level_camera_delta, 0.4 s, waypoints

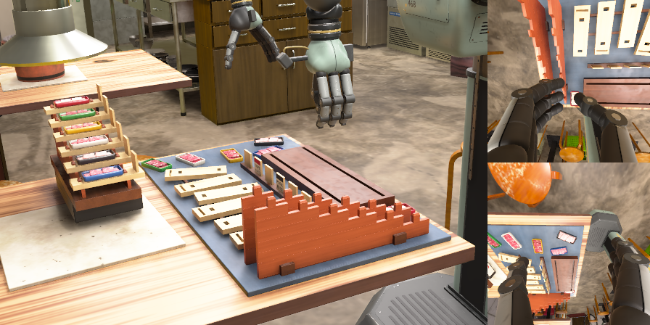R 2 382 1835, 13 96 -23, 87 0 49, 126, tips 0 -75 145, 23 74 147, 0 74 147, -23 74 147. L 141 363 1186, 2 100 -9, -28 10 95, 15, tips 0 17 143, 23 -16 146, 0 -16 146, -23 -16 146. Base. Camera 616, -2 35 94, 100 5 0

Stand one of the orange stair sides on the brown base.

R501499500r500500500 L501499500500500500506t500503502i500497501m500497501r500497501 B505498508
